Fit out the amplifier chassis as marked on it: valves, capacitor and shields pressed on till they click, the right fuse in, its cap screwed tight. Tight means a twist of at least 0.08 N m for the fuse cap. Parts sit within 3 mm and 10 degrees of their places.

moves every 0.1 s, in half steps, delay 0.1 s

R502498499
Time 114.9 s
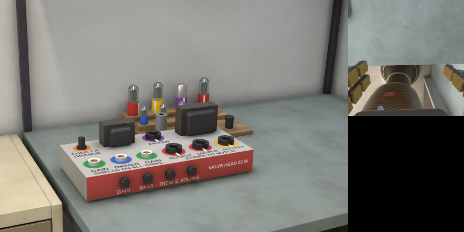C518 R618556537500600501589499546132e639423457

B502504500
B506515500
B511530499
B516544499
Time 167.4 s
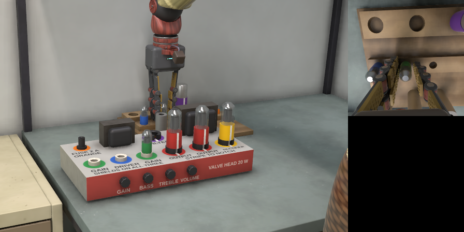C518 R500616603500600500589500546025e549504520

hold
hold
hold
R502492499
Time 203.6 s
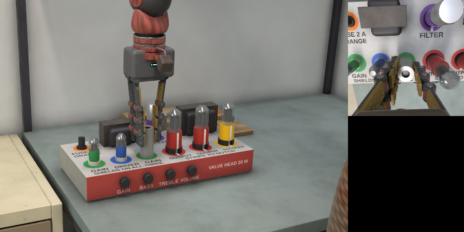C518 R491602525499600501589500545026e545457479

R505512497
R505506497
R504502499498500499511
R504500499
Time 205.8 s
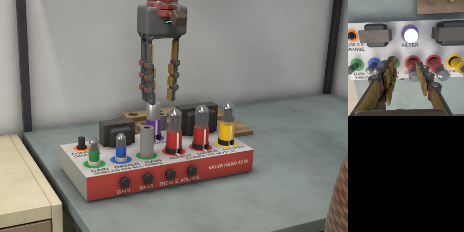C518 R499584540500600499589500545040e555449479

R554514601
R556512602
R555512604
R555514606502498501500
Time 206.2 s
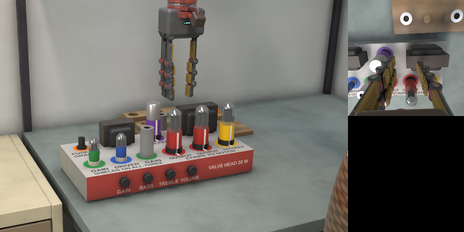C518 R509587561500600499589500545040e558455491

R553516603
R553516603
R552516601
R546530585
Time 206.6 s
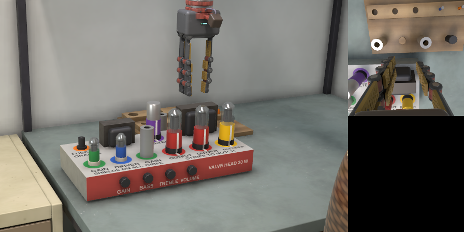C518 R520591582500600499589501546040e562464503

R535542563
R518548532
R508540510
R501522498
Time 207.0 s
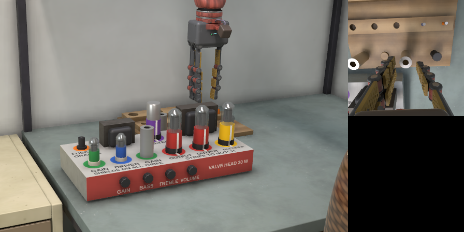C518 R526600594500600499589501546040e564474513

Re491508510
hold
hold
hold
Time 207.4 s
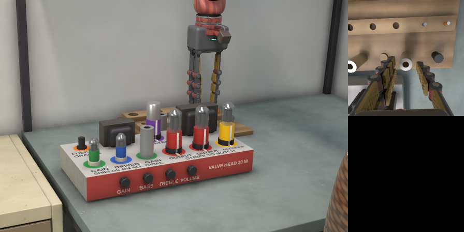C518 R526602594500600500589500546040e564475513

hold
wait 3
R501518496
R503540495
R503554495
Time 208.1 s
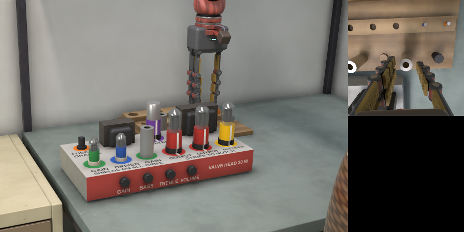C518 R525602594500600500589500546040e563476514

R502546499502500501477
R502526499
R503510497
hold
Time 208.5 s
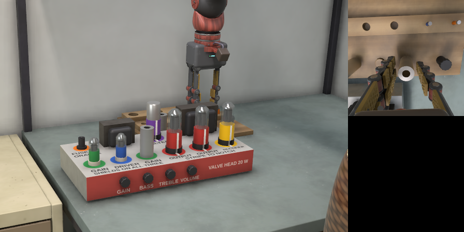C518 R525612593500600500589500546040e562481516

hold
hold
hold
hold
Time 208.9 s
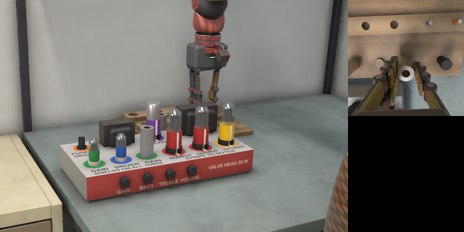C518 R525613593500600501589500546027e562481516

hold
hold
R502494499
R502488499
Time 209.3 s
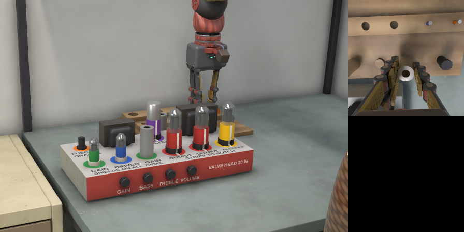C518 R525613593500600500589500546026e562481516

R502480499
R502472499
R502456499
R503434497
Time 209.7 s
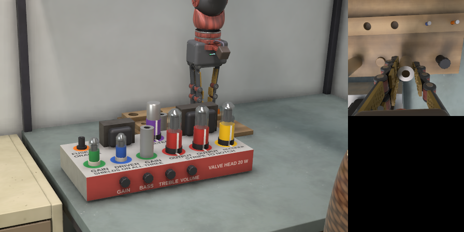C518 R525610593500600501589500546026e563479515

R498408493
R492392483
R481392464
R469404444
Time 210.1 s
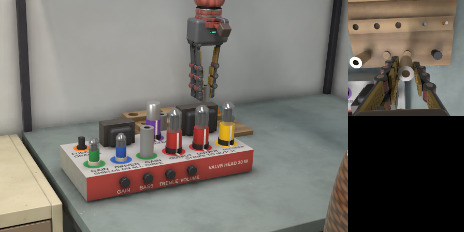C518 R525594592500600501589500546026e564470510

R454430424
R445452411
R441476402
R440488399
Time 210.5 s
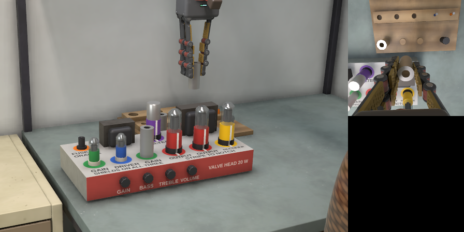C518 R516579578500600501589500546026e562457499

R440492399
R442492400
R442492400
R442494398498502499500
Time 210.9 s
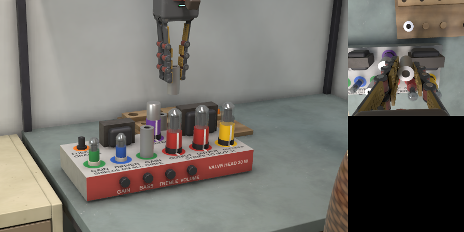C518 R504578559500600501589499546026e558451488

R440492399
R442494400
R442492400
R444496400
